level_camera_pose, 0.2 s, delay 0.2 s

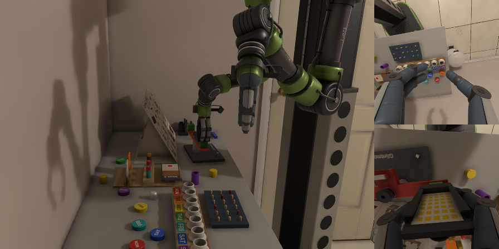R 75 443 1348, -1 100 -2, 21 -1 -98, 52, tips 0 -34 145, 12 35 146, -12 35 146. L 143 212 749, 0 100 0, -17 0 -98, 36, tips 0 27 146, 12 -26 147, -12 -26 147. Base. Camera 578, 1 28 96, 100 -2 0
R519611587499600498521499402052t500500500i500500500m500500500 L536553437500600500483500402036t500500500i500500500m500500500 B500500500

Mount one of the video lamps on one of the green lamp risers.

R519611587499600498521499402060t500496500i500504500m500504500 Lt500499500
